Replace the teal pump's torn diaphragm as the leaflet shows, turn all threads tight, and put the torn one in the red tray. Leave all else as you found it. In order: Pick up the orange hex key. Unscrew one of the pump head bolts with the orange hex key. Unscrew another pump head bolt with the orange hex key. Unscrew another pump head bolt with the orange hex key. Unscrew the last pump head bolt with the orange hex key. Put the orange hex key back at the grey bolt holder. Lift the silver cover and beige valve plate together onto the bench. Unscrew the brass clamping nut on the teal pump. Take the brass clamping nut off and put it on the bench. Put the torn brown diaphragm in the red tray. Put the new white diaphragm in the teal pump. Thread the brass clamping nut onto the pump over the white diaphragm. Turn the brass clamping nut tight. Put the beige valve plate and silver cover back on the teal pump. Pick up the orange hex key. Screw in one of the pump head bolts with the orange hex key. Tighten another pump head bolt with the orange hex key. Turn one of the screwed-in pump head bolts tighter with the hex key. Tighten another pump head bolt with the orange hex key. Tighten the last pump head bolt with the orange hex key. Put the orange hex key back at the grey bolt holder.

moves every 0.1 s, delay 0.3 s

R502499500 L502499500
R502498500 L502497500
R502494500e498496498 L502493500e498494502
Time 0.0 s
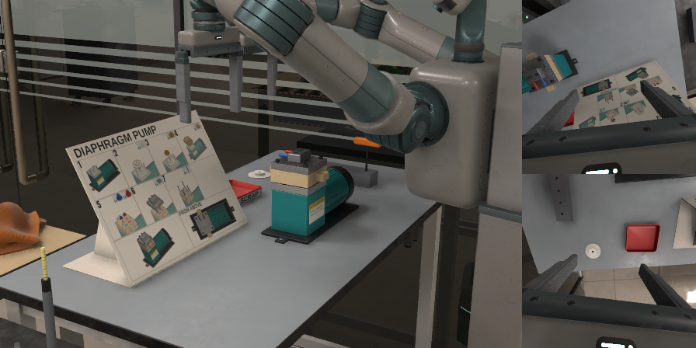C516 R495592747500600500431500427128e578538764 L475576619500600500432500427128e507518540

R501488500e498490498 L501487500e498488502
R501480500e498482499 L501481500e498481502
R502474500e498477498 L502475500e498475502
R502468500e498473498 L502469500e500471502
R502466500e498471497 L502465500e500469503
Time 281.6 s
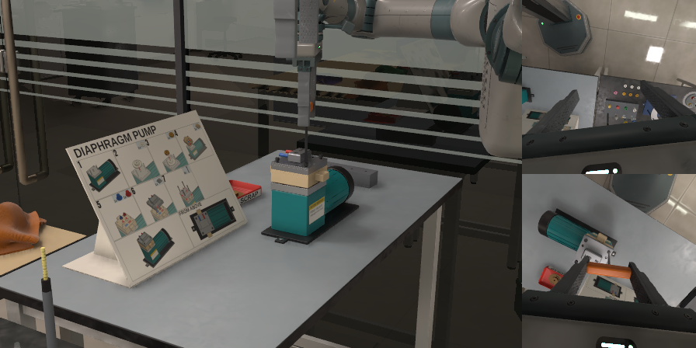C516 R525584643500600500501500400079e566532716 L512523478500600500476500403128e579467426

R501504500500488500500
R501505500
hold
hold
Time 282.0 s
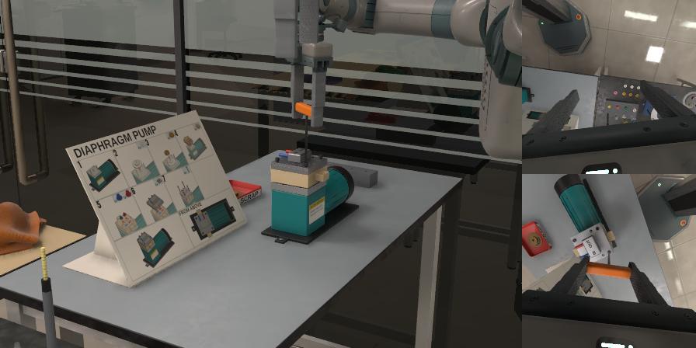C516 R525585643500600500544500410079e567531716 L513523478500600500476500403128e580467426

R501500501
hold
hold
R501500501500523500500
R501500501500546500500
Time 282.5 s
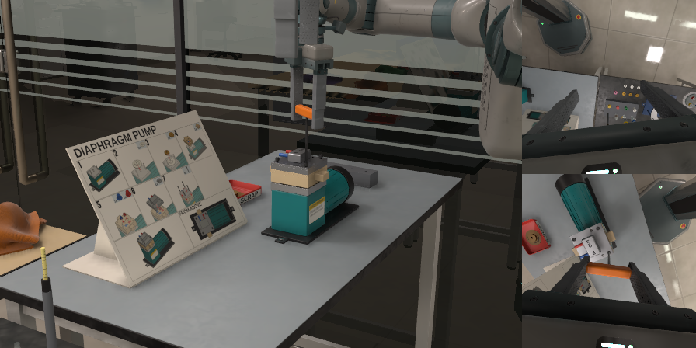C516 R526585643500600500546501411079e567532716 L513523478500600500476500403128e580467426

R501500501500565500500e500497500
R501500501500571501500
R501500501500573501500
R501500501500574501500
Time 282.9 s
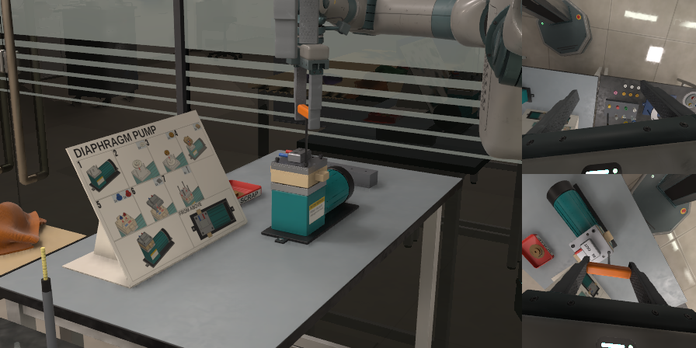C516 R525585643500600500510500400079e567532716 L513523478500600500476500403128e579467426

R501500501499575500500e501499501
R501500501499575500500
R501500501499575501500
R501500501500574501500
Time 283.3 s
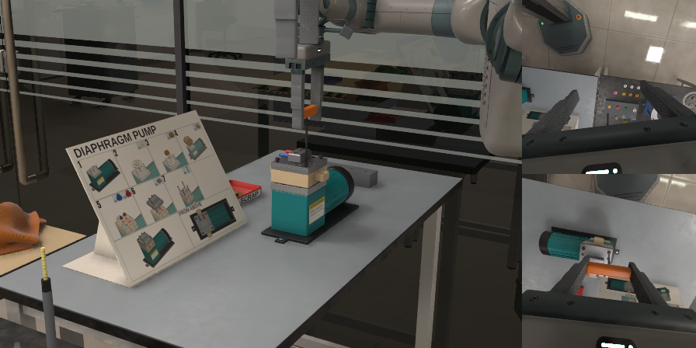C516 R525585643500600500435500424079e567531716 L513523478500600500476500403128e579467426

R502500500500574501500e500497500
R501500500500574500500
R501500500500575500500
R501500501500575500500
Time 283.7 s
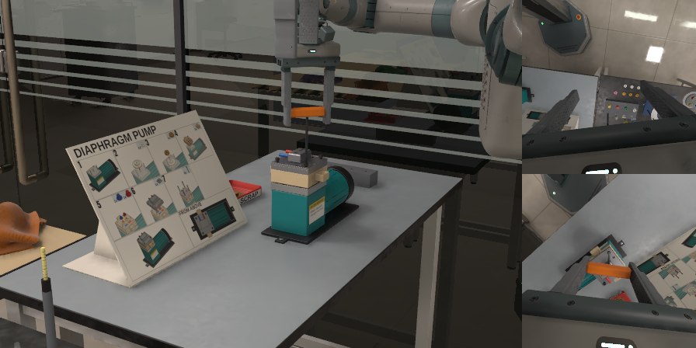C516 R526585643500600500400500496079e567530716 L513523478500600500476500403128e579467426

R501500500500575501500e499497499
R501500500500574501500
R501500500500574501500
R501500501499574501500
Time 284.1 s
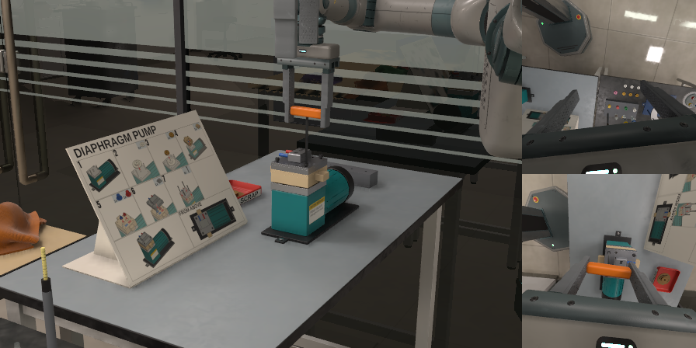C516 R526585643500600500429500571079e567530716 L512523478500600500476500403128e579467426

R501500501499575501500e501498501 Le498499502
R501500501499575501500
R501500500500575501500
R501500500500574500500e499496500
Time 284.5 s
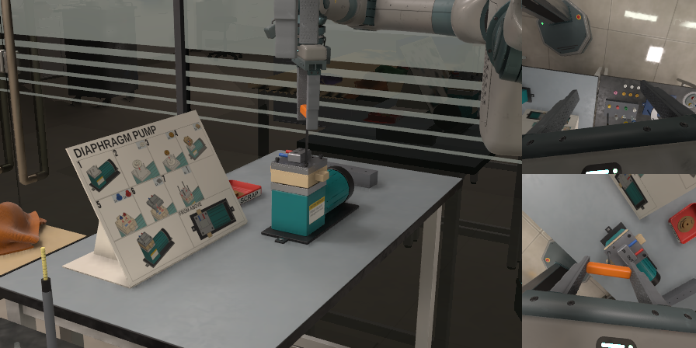C516 R526585643500600500504500600079e567529716 L513523478500600500476500403128e579466426

R501500500500574500500
R501500500500574500500
R501500500500575501500
R501500500500571501500
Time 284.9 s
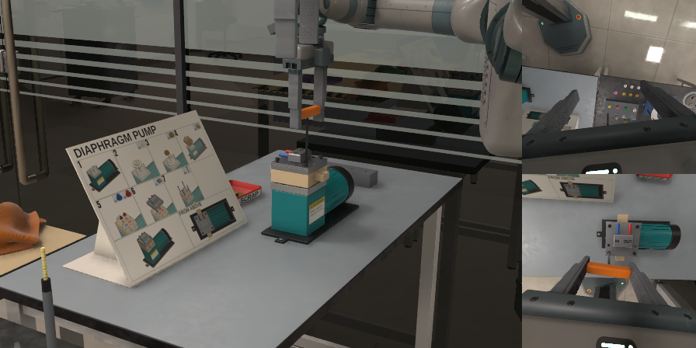C516 R526585643500600500576500565079e567528716 L513523478500600500476500403128e579467426

R501497501500552501500
R501494501499526500500
R501493501500489500500
R501494501500459500500e499497500
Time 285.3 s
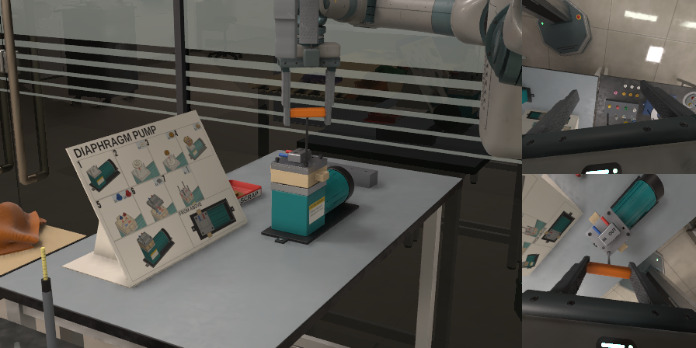C516 R526586643500600501600500495079e567527716 L513523478500600500476500403128e580467426

R501497500501438501500e499499499
R501499500500429500500
R502499500500426500500
R502499501500426500500
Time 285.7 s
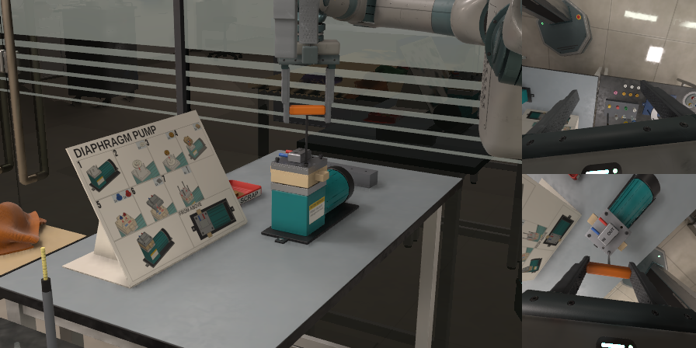C516 R525584643500600500598500521079e567527716 L513523478500600500476500403128e580467426

R502499501500426500500e500502500
R501500501500426500500
R501499500500426500500
R501500500500425500500
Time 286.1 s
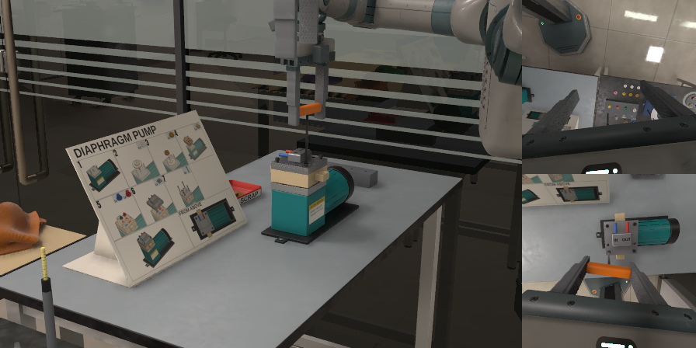C516 R526584643500600500552500586079e567528716 L512523478500600500476500403128e580467426

R501499500500425501500
R501499501500425500500e499502499
R501499501500426500500
R501499501500426500500
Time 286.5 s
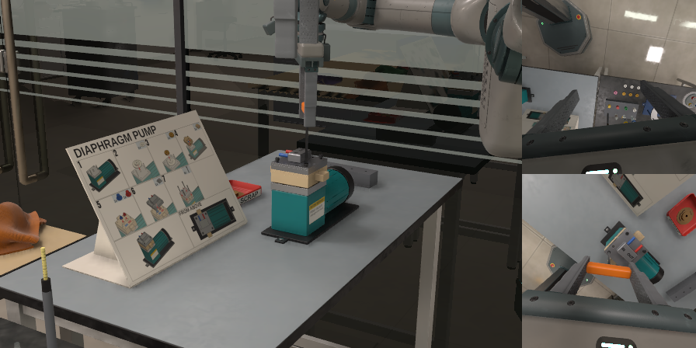C516 R526584643500600500472500596079e567529716 L513523478500600500476500403128e579467426

R502499501500426500500
R502499501500425500500e500501500
R502499501500425500500
R501500500500425500500
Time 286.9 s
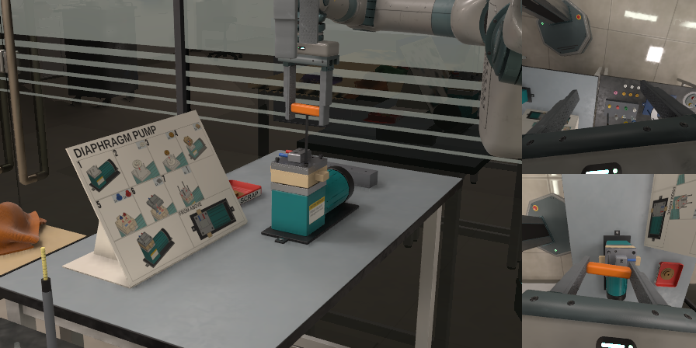C516 R525584643500600500411500546079e567530716 L513523478500600500476500403128e580467426

R501500500500425500500
R501500500501425500500
R501499500501426500500e498500499
R501499500500426501500
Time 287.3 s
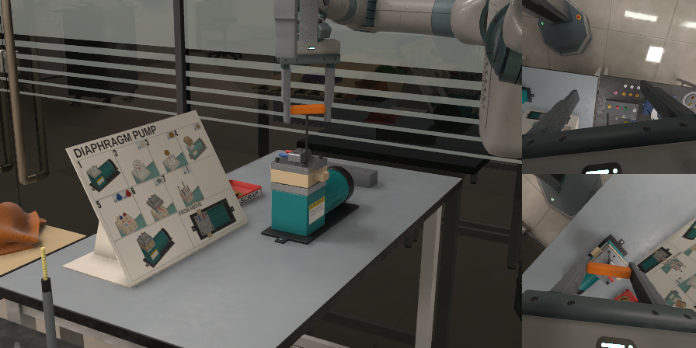C516 R526584643500600500406500465079e567530716 L513523478500600500476500403128e579467426

R501499500500426500500
R501499501500425500500
R501499501501425500500
R501499501500429500500
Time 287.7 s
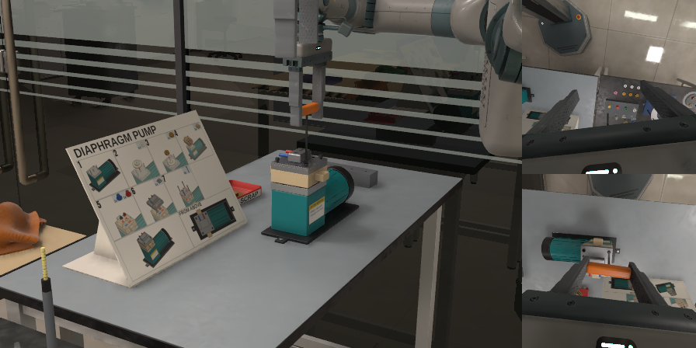C516 R525584643500600500461500408079e567531716 L512523478500600500476500403128e579466426

R501501500500448500500
R501503500
R501504500500488501500
R501504501
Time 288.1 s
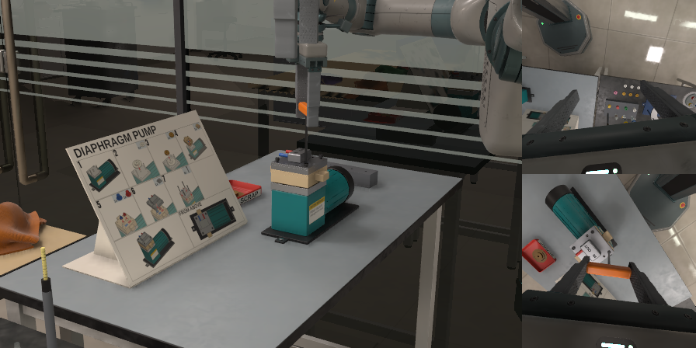C516 R525584643500600500536500407079e567532716 L512523478500600500476500403128e579466426

hold
R501502501
hold
hold
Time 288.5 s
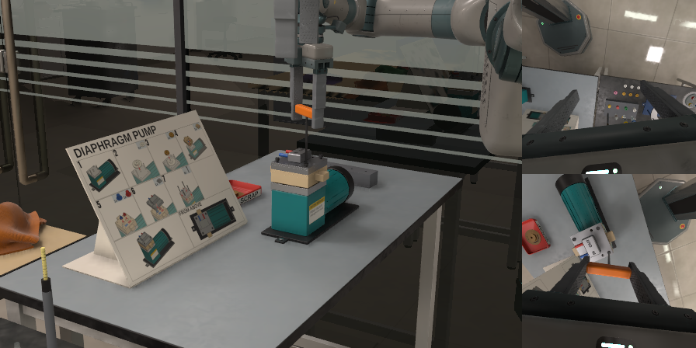C516 R525586643500600500546500411079e567533716 L513523478500600500476500403128e579466426

R501500500500523500500e500497501
R501500500500546500500
R501500501500565500500
R501500501500572501500
R501500501500574501500
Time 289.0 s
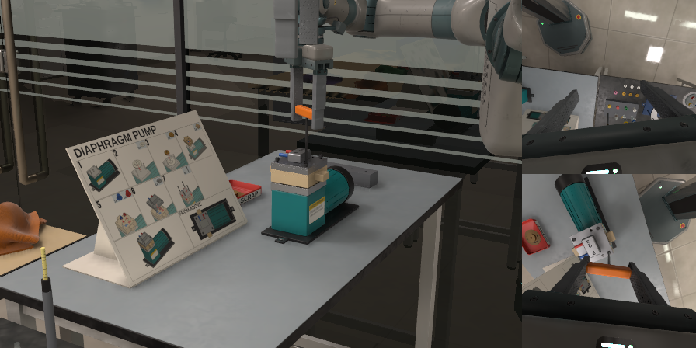C516 R525586643500600500537500407079e567533716 L513523478500600500476500403128e579467426

R501500501500574501500e500498500
R501500501500575500500
R501500501500575500500
R501500501500575500500
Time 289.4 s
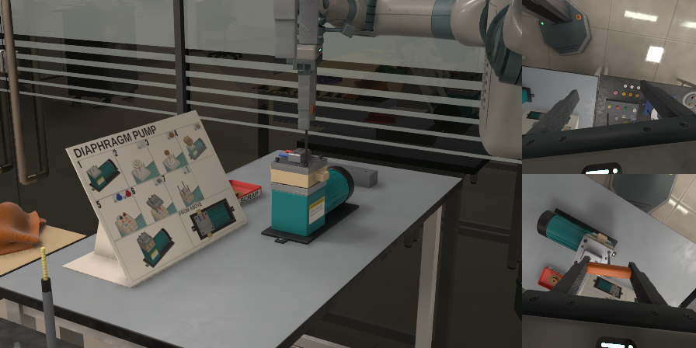C516 R525586643500600500461500408079e567533716 L513523478500600500476500403128e579467426

R501500501500575501500e500498500
R502500501500575501500
R502500501500575501500
R501500501500574501500
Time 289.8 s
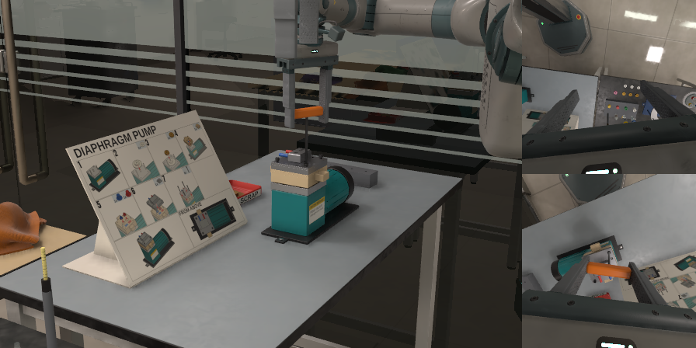C516 R525586643500600500406500466079e567532716 L512523478500600500476500403128e579467426

R501500500500574500500e500497501
R501500500500575500500
R501500500500575500500
R501500500500575501500
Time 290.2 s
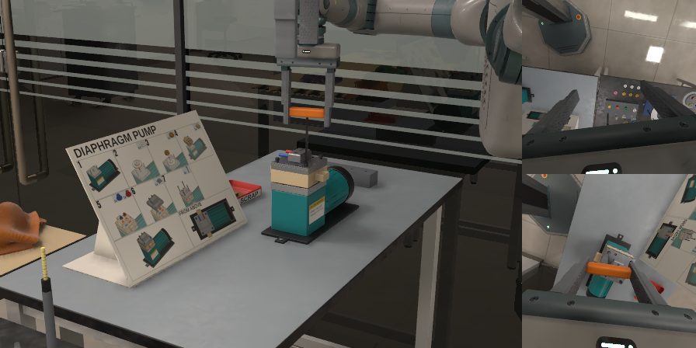C516 R526586643500600500411500546079e567532716 L513523478500600500476500403128e579467426

R501500500500575501500
R501500500500575501500e501499502
R501500501499575501500
R501500501499574501500
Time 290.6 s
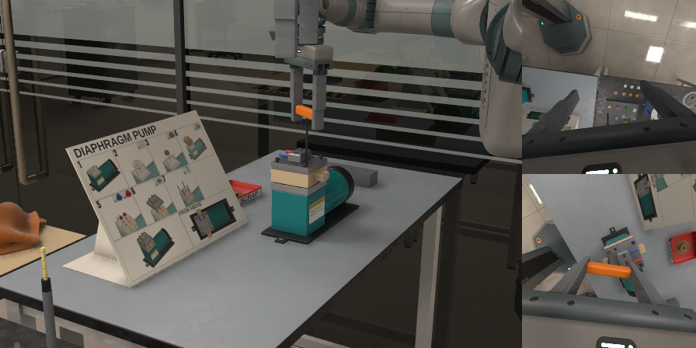C516 R526586643500600501474499596079e567531716 L513523478500600500476500403128e579467426

R501500500499574501500e501497501
R501500500500574500500
R501500500500575500500
R501500500500575500500
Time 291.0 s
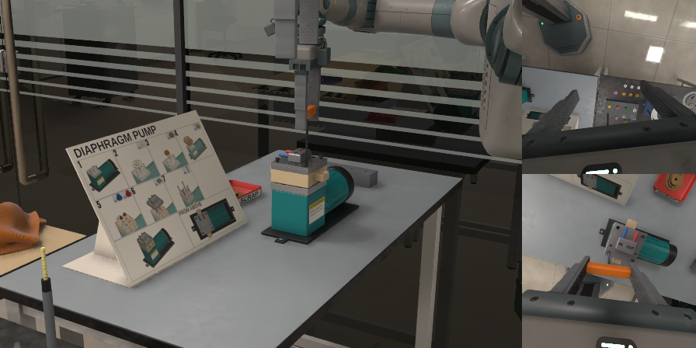C516 R526586643500600500553500585079e567530716 L513523478500600500476500403128e580467426

R501500500500571500500
R501497500500552501500
R501494501500526501500
R501493501500490500500
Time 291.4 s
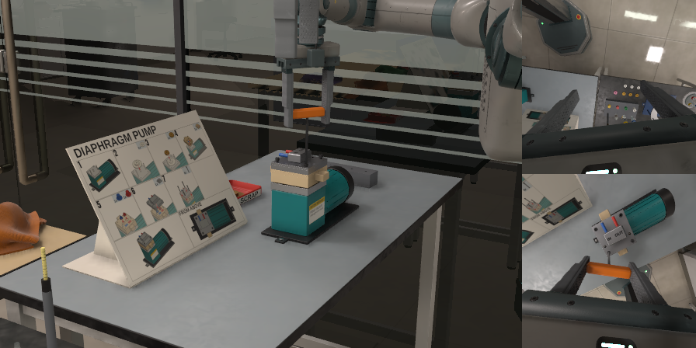C516 R526586643500600500598500519079e567529716 L512523478500600500476500403128e580468427

R501494501500461500500e500497500
R501497500500441500500e500499500
R501499500500433500500
R501499500500430500500
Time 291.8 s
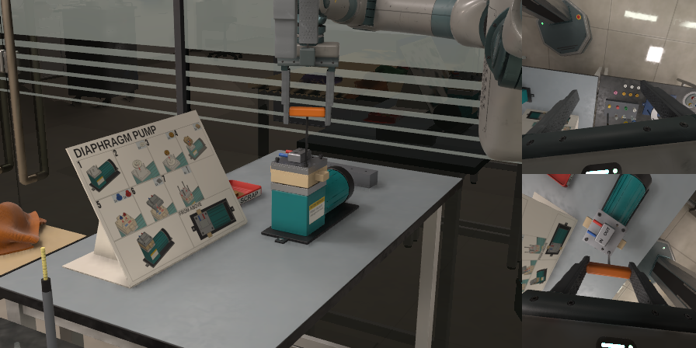C516 R526584643500600500600500495079e567529716 L513523478500600500476500403128e580468427

R502500501500430500500
R502499501500429501500
R502499501500429501500e500501499
R502499501500429500500
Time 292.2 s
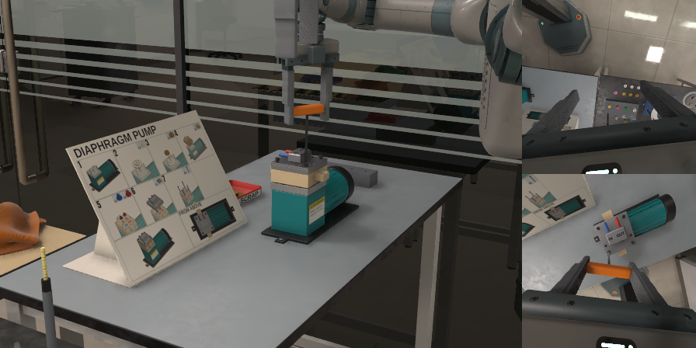C516 R525584643500600500578500562079e567529716 L513523478500600500476500403128e579467426

R501499500500430500500
R501499500500430500500
R501499500500429500500
R501500501500429500500e499503499
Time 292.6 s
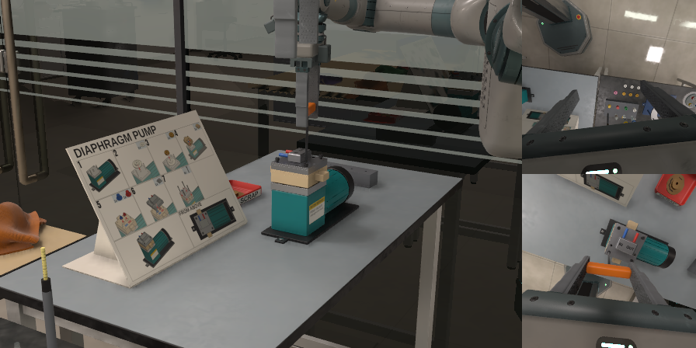C516 R526584643500600500512500599079e567530716 L513523478500600500476500403128e579467426

R501500501500429500500
R501499501500429500500
R501499501500429500500
R501499500500429500500e499500499
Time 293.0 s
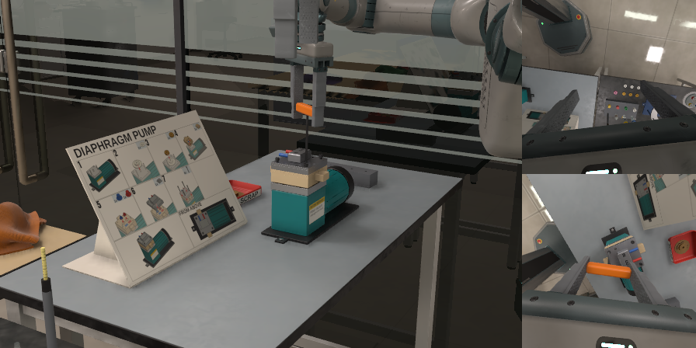C516 R526584643500600500439500579079e567531716 L512523478500600500476500403128e580467426

R501499500500429500500
R501499500500429501500
R501500501500429501500
R501499501500429501500
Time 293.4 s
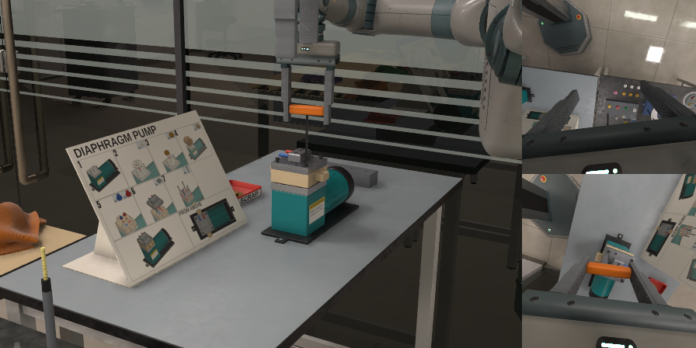C516 R525584643500600500401500513079e567531716 L513523478500600500476500403128e579466426

R501499501501433500500
R502501500501451500500
R502503500501472500500
R501504500
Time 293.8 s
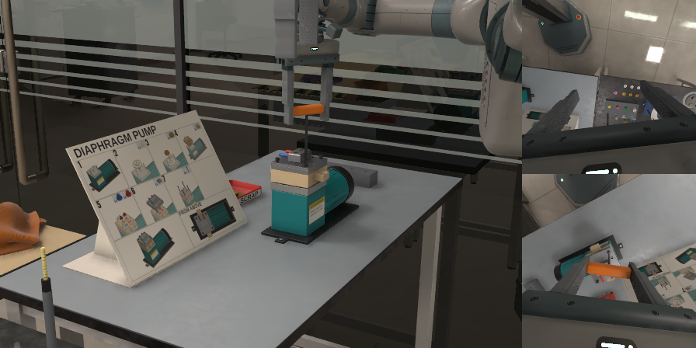C516 R525584643499600500421499439079e567533716 L513523478500600500476500403128e579466426

R501504501
hold
hold
R501500501
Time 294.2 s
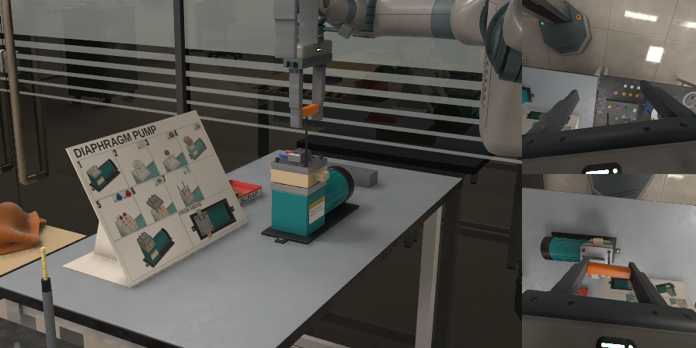C516 R525585643500600500445500416079e567534716 L513523478500600500476500403128e579466426

hold
hold
R501500501500523500500e500497501
R501500501500546500500
R501500501500565501500
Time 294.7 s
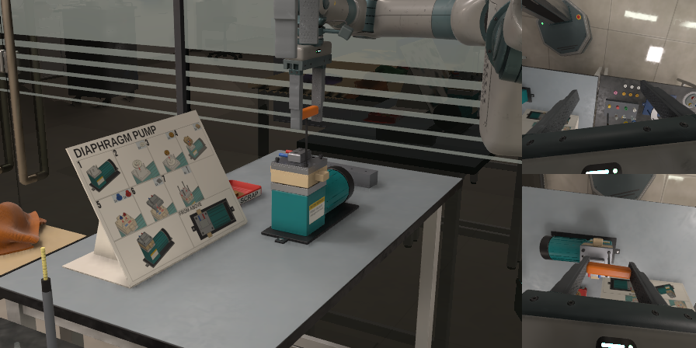C516 R525586643500600500445500416079e567534716 L513523478500600500476500403128e579466426

R501500501500572501500
R501500501500574501500
R501500501500575501500
R501500501500576501500e500498500
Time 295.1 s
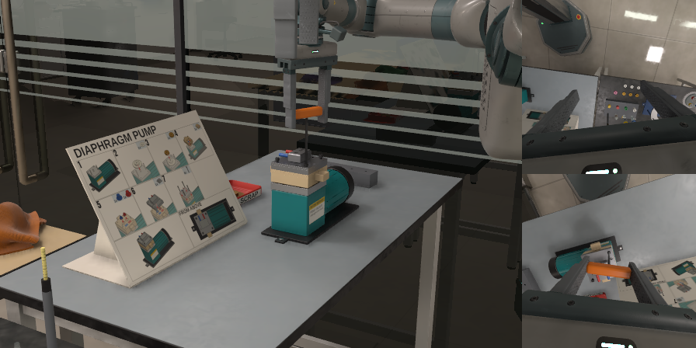C516 R525586643500600500409500459079e567533716 L513523478500600500476500403128e580467426

R501500500500576501500
R501500500500575501500
R501500500500575501500
R501500500500575501500e501498501
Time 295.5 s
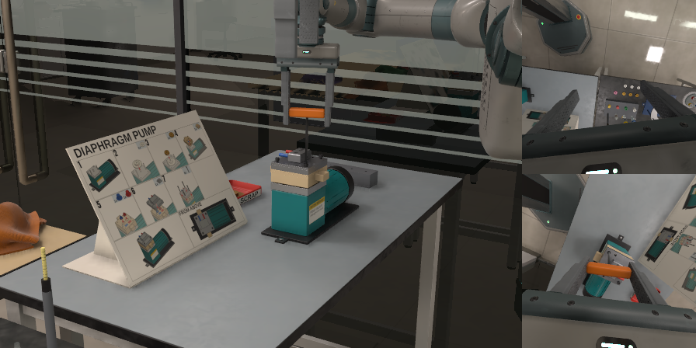C516 R526586643500600500408500540079e567533716 L513523478500600500476500403128e580467426

R501500501499575501500 Le498499501
R501500501499575501500e501497501
R501500501499576501500 Le498502502
R501500500500576500500
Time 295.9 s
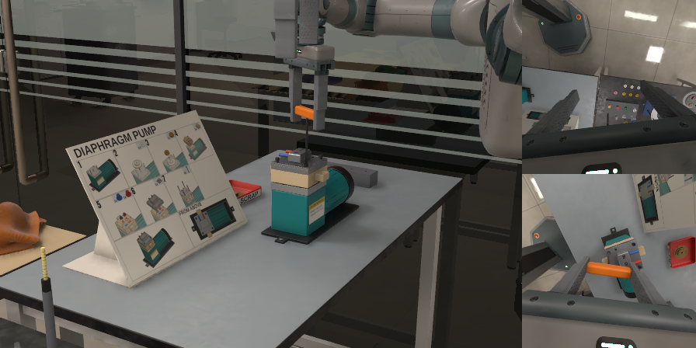C516 R526586643500600501468499595079e567532716 L512523478500600500476500403128e579466426

R501500500500576500500
R501500500500575500500
R501499500500571501500
R501494500500552501500
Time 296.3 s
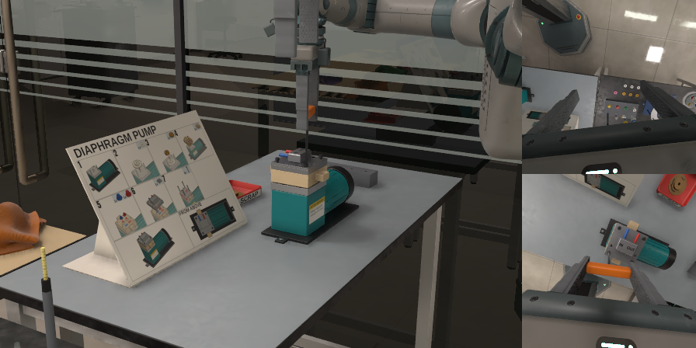C516 R526586643500600500548500588079e567530716 L513523478500600500476500403128e579467426

R501488503
R504479517500505500500
R507475535500489500500
R508480552500480500500
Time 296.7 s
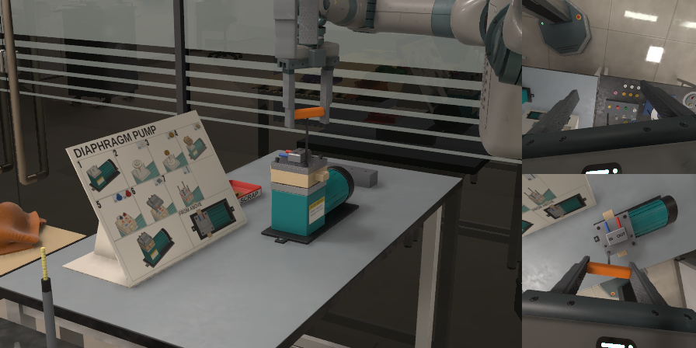C516 R526585643500600500591500542079e567530716 L512523478500600500476500403128e579467426

R504490561500476500500
R488503558500475500500
R474513548501473500500
R473514530501461500500
